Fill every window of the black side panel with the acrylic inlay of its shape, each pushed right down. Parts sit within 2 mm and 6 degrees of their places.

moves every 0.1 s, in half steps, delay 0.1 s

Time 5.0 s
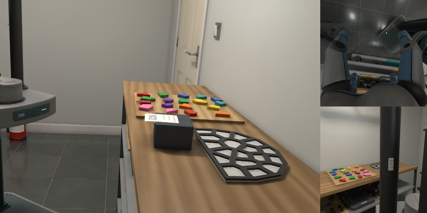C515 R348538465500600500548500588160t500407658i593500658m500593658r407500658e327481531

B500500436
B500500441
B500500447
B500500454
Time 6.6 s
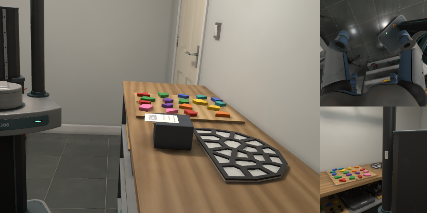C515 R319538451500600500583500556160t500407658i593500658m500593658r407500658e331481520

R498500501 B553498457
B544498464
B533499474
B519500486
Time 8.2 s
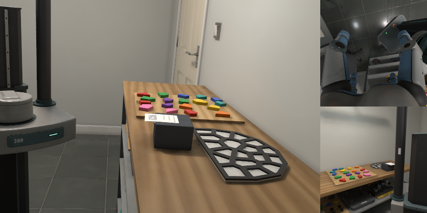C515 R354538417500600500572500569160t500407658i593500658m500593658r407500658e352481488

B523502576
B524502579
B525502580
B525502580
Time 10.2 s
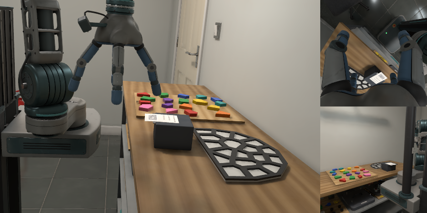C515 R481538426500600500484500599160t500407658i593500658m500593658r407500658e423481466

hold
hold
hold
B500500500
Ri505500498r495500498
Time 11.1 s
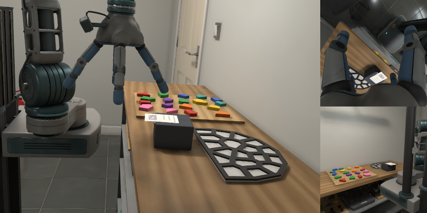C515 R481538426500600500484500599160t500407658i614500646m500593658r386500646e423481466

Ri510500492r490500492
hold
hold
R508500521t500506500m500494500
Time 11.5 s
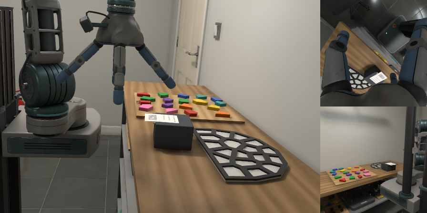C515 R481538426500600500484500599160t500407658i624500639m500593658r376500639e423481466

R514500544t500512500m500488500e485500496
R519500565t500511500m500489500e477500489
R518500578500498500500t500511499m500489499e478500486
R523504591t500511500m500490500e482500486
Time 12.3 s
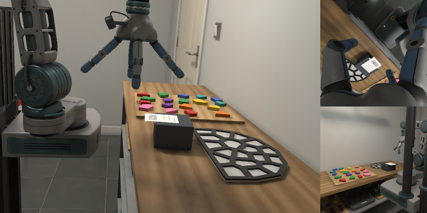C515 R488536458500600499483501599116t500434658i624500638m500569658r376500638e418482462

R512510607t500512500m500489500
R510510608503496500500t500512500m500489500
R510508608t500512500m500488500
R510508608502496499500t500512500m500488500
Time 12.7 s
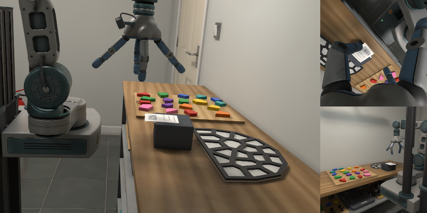C515 R490537484500600499481501598084t500451658i624500638m500554658r376500638e425481457

R507508607t500512500m500488500e562500491
R506508609502498499500t500513500m500487500e575502491
R507508607500496500500t500506500m500487500e584502504
R506506606500496500500t500506500m500489500e585502523
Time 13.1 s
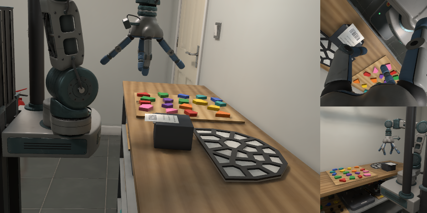C515 R492537507500600500478500598054t500466658i624500638m500539658r376500638e441482457

R505502607500496500500t500507498i499500501m500490497r501500501e581500538
R503500605t500502500i500500499m500496500r500500499e575496550
R503500605502496499500i500500499m500499500r500500499
R506500606502496499500i501500499r499500499
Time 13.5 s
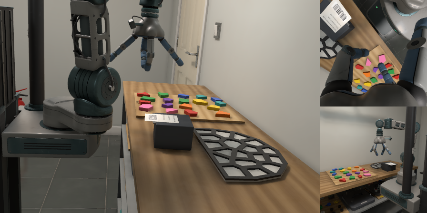C515 R493537530500600500476500597043t500469657i623500638m500531657r377500638e458481468

R505500604
R503502605502496499500
R503504605
R502506604502496499500
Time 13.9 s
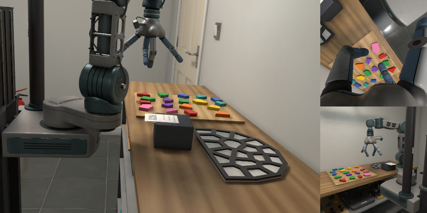C515 R494538553500600500474500597044t500468658i625500638m500531657r375500638e468481486

R502512604
R501518602500498500500
R498524602500498500500
R496532601503496500500
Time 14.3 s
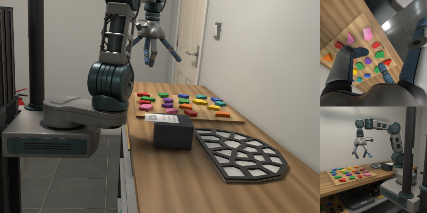C515 R494541573500600499472501596044t500468658i625500638m500531657r375500638e473483502

R493538598
R493546593503498500500
R491554587502498499500
R488564580502498499500
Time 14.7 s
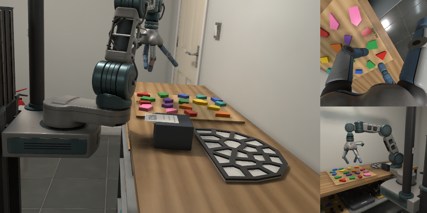C515 R492551596500600499471501596044t500468658i624500638m500531657r375500638e478489526

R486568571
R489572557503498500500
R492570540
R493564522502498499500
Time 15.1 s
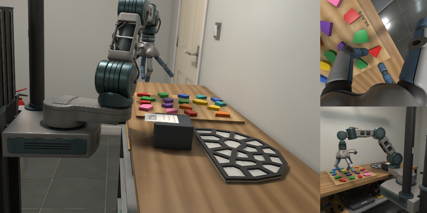C515 R490565608500600499470500595044t500468658i624500638m500531657r376500638e478493536

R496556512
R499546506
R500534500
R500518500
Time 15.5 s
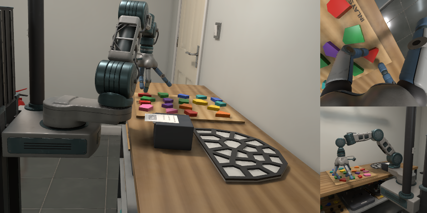C515 R489577611500600500469500595044t500468658i624500638m500531657r376500638e478497541

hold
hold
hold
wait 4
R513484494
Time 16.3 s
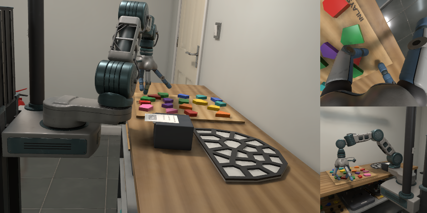C515 R489578611500600500469500595044t500468658i624500638m500531657r376500638e478497541

R528470488
R548476478
R558494474
R547514479500502500500
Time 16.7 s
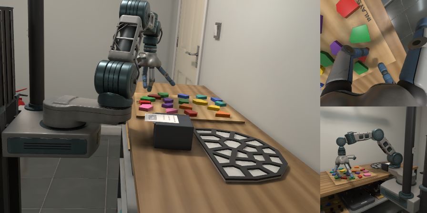C515 R495573608500600500469500595044t500468658i624500638m500531657r376500638e480496538

R526524489
R511518495
hold
hold
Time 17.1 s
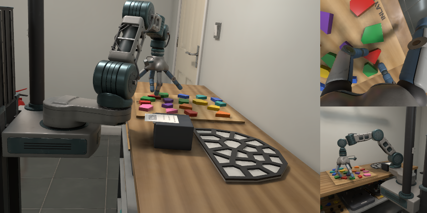C515 R502577605500600500470500595044t500468658i624500638m500531657r376500638e483497537

R498500501
hold
hold
R500506500
R499514498
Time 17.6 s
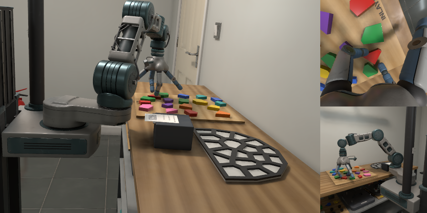C515 R502577605500600500470500595044t500468658i624500638m500531657r376500638e483497537

R499518498500498500500
R499516498
R500510500
R500506500
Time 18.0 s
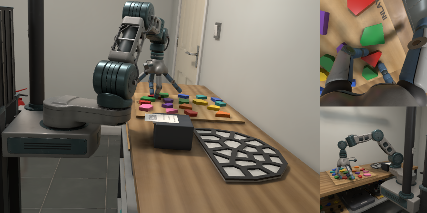C515 R501581605500600500469500595044t500468658i624500638m500531657r376500638e483497537

hold
hold
Rt500506500m500495500
hold
Rt500506500m500495500
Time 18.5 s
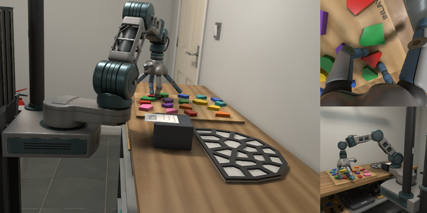C515 R501581605500600500469500595042t500470658i624500638m500531657r376500638e483497538

Rt500505500m500495500
Rt500501500m500499500
Rt500503498i497500503m500496498r503500503
Ri494500505r506500505
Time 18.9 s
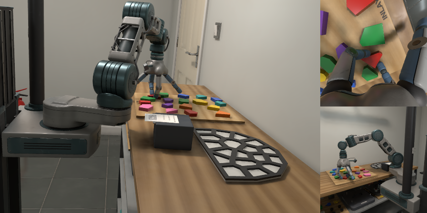C515 R501581605500600500469500595033t500475658i624500638m500527658r376500638e483497538

Rt500504499i494500505m500494498r506500505
Ri495500504r505500504
Ri495500504r505500504
Ri495500504r505500504
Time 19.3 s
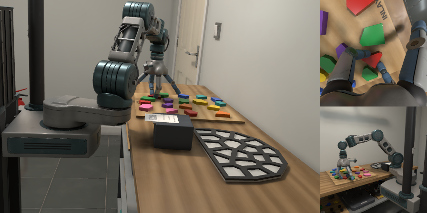C515 R501581605500600500469500595032t500475658i617500644m500526658r383500644e483497538

R500496500
R502474499500502500500
R503450493500506500500
R510432473500514500500
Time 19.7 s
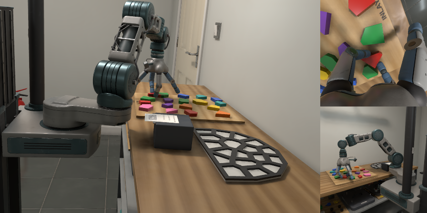C515 R502577605500600500470500595032t500475658i614500647m500526658r386500647e483497537

R521426446500526500500
R534440412500538500500
R542460390498546501500
R547480379498552501500
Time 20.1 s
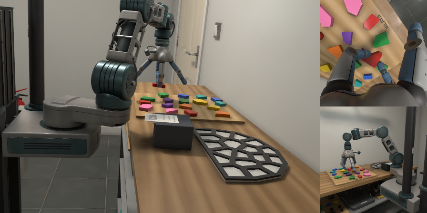C515 R507564591501600501492500600032t500475658i614500647m500526658r386500647e482491526

R548494378498558501500
R547500376498562501500
R549500375500566500500
R548498378500568500500
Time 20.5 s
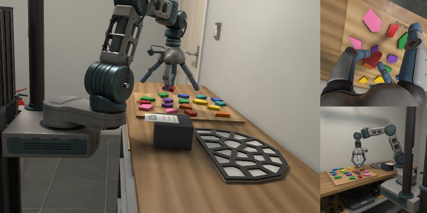C515 R519562560500600500542500591032t500475658i614500647m500526658r386500647e479485501

R548498378498570501500
R548500380498570501500e486500439
R546500382498570501500
R543500381500570500500
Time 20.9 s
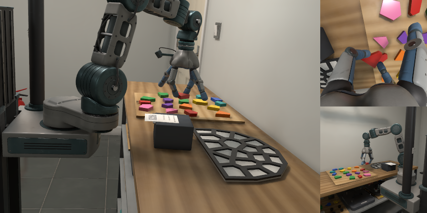C515 R528562537500600500578500562032t500475658i614500647m500526658r386500647e477484490

R546500382499570498500
R547500379497570500500
R548500378498570501500
R549500379500568500500
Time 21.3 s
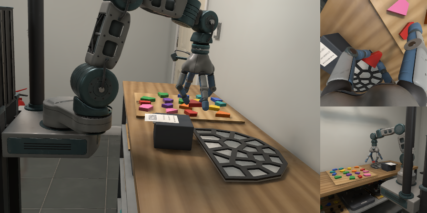C515 R538562511500600500599500514032t500475658i614500647m500526658r386500647e475483480

R548500378499564498500
R547502376499560498500e519512465
R547506379500556500500
R544520386500550500500
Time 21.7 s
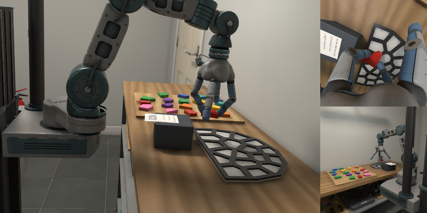C515 R549563481499600501592501462032t500475658i614500647m500526658r386500647e479486471

R540534401497542500500
R530548425497532500500
R520554449499524498500
R510552473499514498500
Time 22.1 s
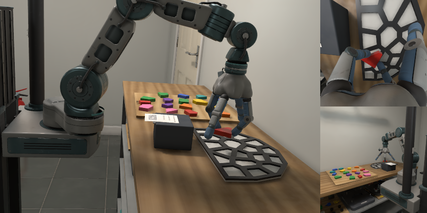C515 R556572464499600501579501439032t500475658i614500647m500526658r386500647e487490466

R504542492499506498500
R500522500499502498500
hold
hold
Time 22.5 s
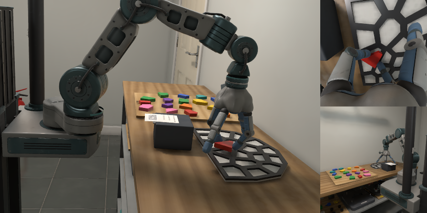C515 R557578462500600500577500436032t500475658i614500647m500526658r386500647e488491465

R501500502
hold
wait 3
R498504501
R497510502
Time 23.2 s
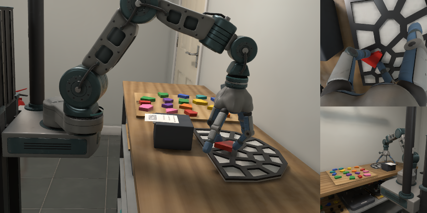C515 R557578463500600500577500436032t500475658i614500647m500526658r386500647e488491465

R498512501
R498512501
R500510500
R500508500
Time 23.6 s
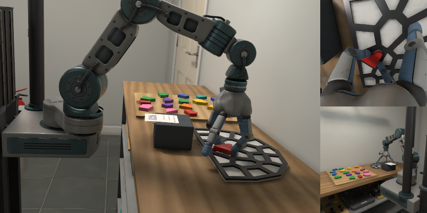C515 R556581463500600500577500436032t500475658i614500647m500526658r386500647e489491465

hold
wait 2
Rt500502499m500497499
Rt500499500m500501500
Rt500498500m500502500
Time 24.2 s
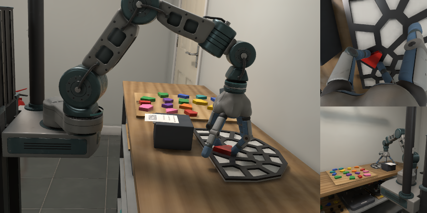C515 R556581463500600500577500436032t500475658i614500647m500527658r386500647e489491465

Rt500497500m500503500
hold
hold
R500494500t500499500
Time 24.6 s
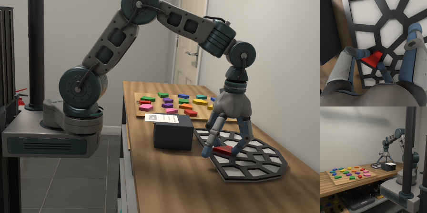C515 R556582463500600500577500436038t500473658i614500647m500529658r386500647e489491465

R500482500t500499500
R491478509t500499500i504500497m500499500r496500497
R477484519i507500494r493500494
R472494522i508500493r492500493
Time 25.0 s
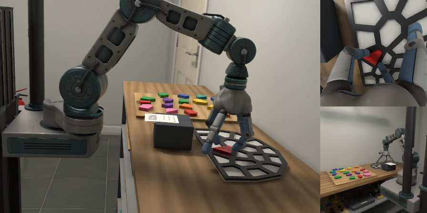C515 R555578464500600500577500436039t500472658i615500645m500529658r385500645e486489466

R478500518i506500495r494500495
R488508511i504500497r496500497
R495516503i503500498r497500498
R499516498
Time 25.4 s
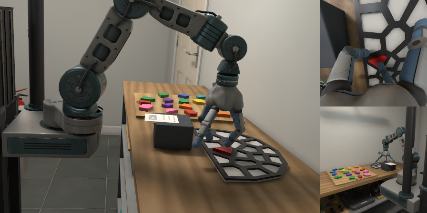C515 R551578467500600500577500436039t500471658i623500639m500529658r377500639e483488467

R500510500
hold
R498508501
hold
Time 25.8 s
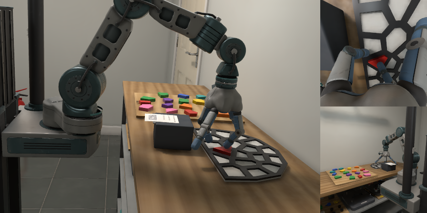C515 R551580467501600499577499436037t500471658i624500638m500527657r376500638e484488467

R498494504501498502500t500495500m500509502
R496468508501494502500m500510502
R493442525501488502500m500507501
R483430552501482502500m500501500e472488512
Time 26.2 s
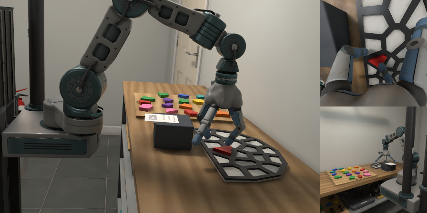C515 R550573470500600500580500440050t500467658i624500638m500535658r376500638e481487468

R475440582500476500500m500499499e469488519
R467456599500468500500
R464474611501462502500
R463490617501460502500
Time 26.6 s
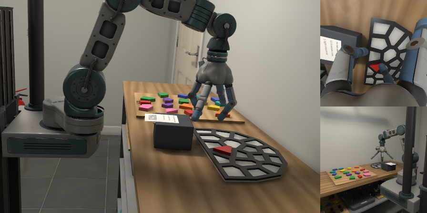C515 R544563490501600500591500460049t500466658i624500638m500534657r376500638e475484473

R461498618500458500500
R461500618500454500500
R462500620501454502500
R464500619501454502500
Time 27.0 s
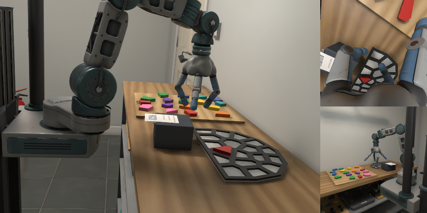C515 R536563512501600500599499488049t500466658i624500638m500534657r376500638e473483478

R463500617501454502500
R461500618500454500500
R461500618500456500500
R461500618501458502500
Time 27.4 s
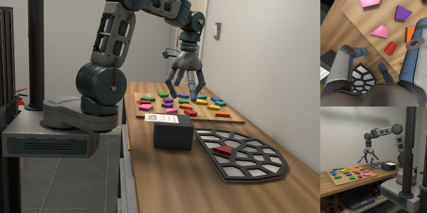C515 R527563541500600499597500526049t500466658i624500638m500534657r376500638e477483491

R464508611501462502500
R466520605500468500500e518520561
R472532588502474499500e516520557
R477544565503480500500
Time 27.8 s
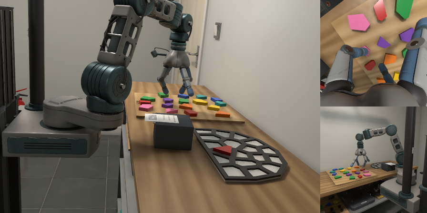C515 R520566562500600499588500547049t500466658i624500638m500534657r376500638e481486502

R487550541503486500500
R494546519
R498532504500498500500
R500514500
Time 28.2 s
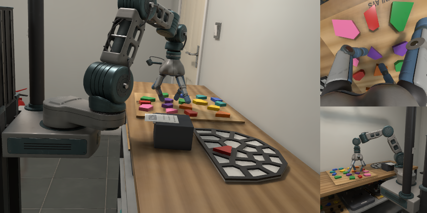C515 R517576570500600500584500555049t500466658i624500638m500534657r376500638e483489510

hold
hold
hold
R500508500
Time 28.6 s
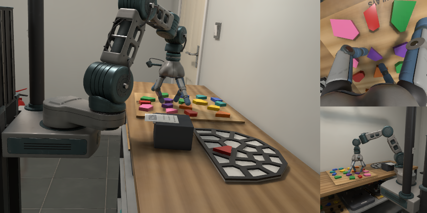C515 R517576570500600500584500555049t500466658i624500638m500534657r376500638e483489511

R500514500
R500516500
R502516499
R502512499
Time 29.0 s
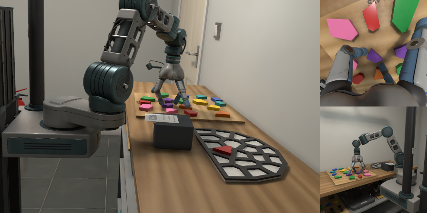C515 R518579570500600500584500555049t500466658i624500638m500534657r376500638e484489511

R500506500
hold
hold
Rt500506500m500495500
hold
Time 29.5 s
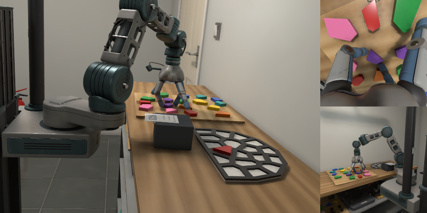C515 R518581570500600500584500555049t500466658i624500638m500534657r376500638e484490512

Rt500506499m500495500
Rt500504499m500495500
Rm500498499
Rt500503499i498500502m500496498r502500502
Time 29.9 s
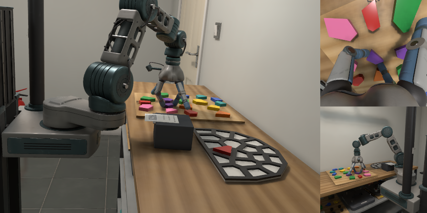C515 R518581570500600500584500555039t500472658i624500638m500530658r376500638e484490512

Rt500504499i496500503m500495498r504500503
Ri496500504r504500504
Rt500503499i495500504r505500504
Ri494500505r506500505
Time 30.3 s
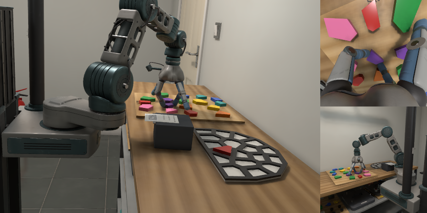C515 R518581570500600500584500555038t500473658i621500641m500530657r379500641e484490512

Ri496500503r504500503
R502488499i497500503r503500503
R502464499
R521450488500496500500
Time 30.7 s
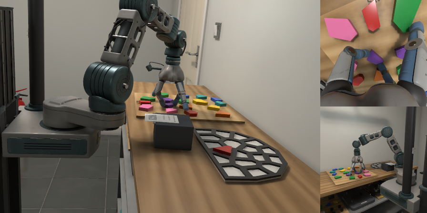C515 R518579570500600500584500555038t500473658i616500645m500530657r384500645e483489511

R552450470500492500500i502500498r498500499
R581462448500490500500
R595478430500486500500
R595492416500484500500
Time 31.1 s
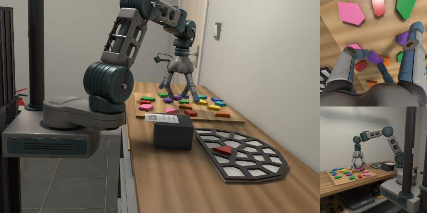C515 R528570563500600500581500559038t500473658i616500645m500530657r384500645e486488507

R588500403500482500500
R577502394499480498500
R568500388499480498500
R561498386499478498500e514510451
